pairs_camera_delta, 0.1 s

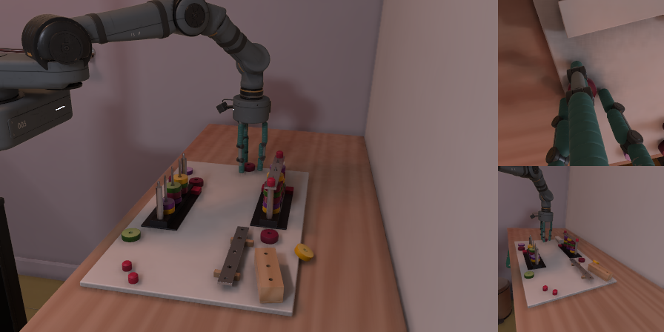R 0 -4 1272, -3 92 38, 34 37 -86, 49. Base. Camera 504, 3 -93 -38

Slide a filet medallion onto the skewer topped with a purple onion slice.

position x=+0 y=+0 z=+0 grip=-21 | base forward=+0 left=+0 turn_left=+0.0
